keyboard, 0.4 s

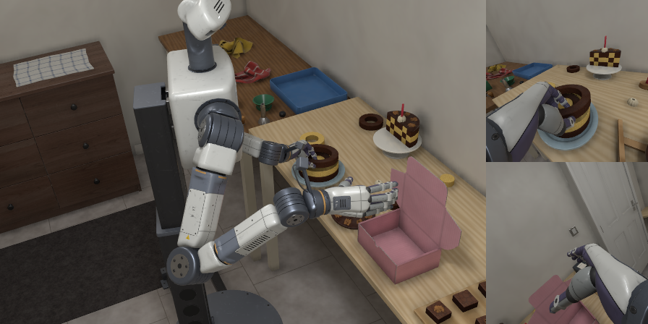R 239 858 1059, 61 28 75, 79 -20 -57, 96, tips 15 -12 123, 21 106 124, 4 106 125, -13 107 122, -28 104 102. L 152 1180 1600, 57 82 5, -29 26 -92, 7, tips 15 -32 124, 15 -64 125, 7 -45 63, -10 -43 56, -22 -42 51. Base. Camera 1271, -5 59 81, 100 9 0

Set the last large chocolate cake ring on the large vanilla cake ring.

L> f14 w1 x7
